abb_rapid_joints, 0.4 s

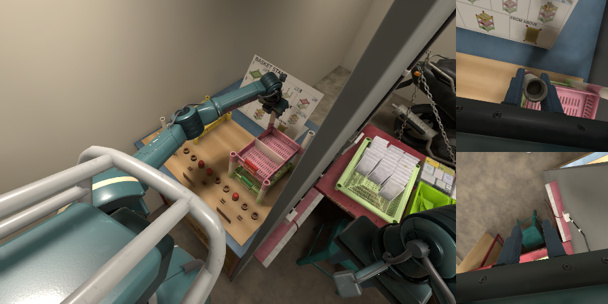R joints 132 41 -93 104 -52 106 -113, 360 -162 471, 0 0 -100, 0 100 0, 32. L joints 82 28 -61 44 -121 78 20, 712 329 258, 42 5 -90, 15 -99 2, 23. Torso joints 467. Base. Camera 140 -69 897, 37 44 -82, 81 -59 5
T_ROB_R: MoveAbsJ [131.9,41.3,-92.9,103.8,-52.5,105.8,-112.9], vmax, fine, tool0;
T_ROB_R: g_MoveTo 31.7;
T_ROB_L: MoveAbsJ [82.1,28.1,-61.4,43.8,-121.0,77.5,20.4], vmax, fine, tool0;
T_ROB_L: g_MoveTo 23.0;
Set_torso [467.4];
Set_base [0.0,0.0,0.0];

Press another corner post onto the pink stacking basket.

T_ROB_L: MoveAbsJ [80.5,27.5,-61.8,42.4,-121.3,75.0,20.0], vmax, fine, tool0;
T_ROB_L: g_MoveTo 1.2;
Set_base [0.1,0.0,0.0];
